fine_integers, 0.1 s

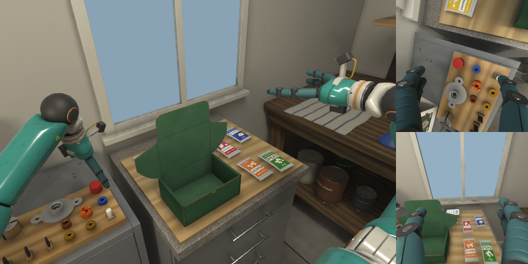R 410 -378 1269, 98 10 -14, 11 -99 2, 126, tips 0 -75 146, 12 74 147, -12 74 147. L 635 136 1054, 34 -7 -94, -89 -36 -29, 126, tips 0 75 145, 12 -74 147, -12 -74 147. Base. Camera -8 114 1504, 76 -39 -53, -47 -88 -3
40996,-37761,126913,-23219,-1420,-20224,12610,0,-7489,14559,1151,7361,14675,-1152,7361,14675,63473,13616,105369,-24320,16982,-4860,12610,0,7512,14545,1152,-7408,14653,-1151,-7408,14653,0,0,0

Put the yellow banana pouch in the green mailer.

41335,-37834,126780,-23245,-1413,-20185,12610,0,-7487,14559,1151,7360,14675,-1152,7360,14675,63734,13536,105205,-24339,16999,-4799,12610,0,7516,14543,1151,-7410,14652,-1151,-7410,14652,4237,127,-1000
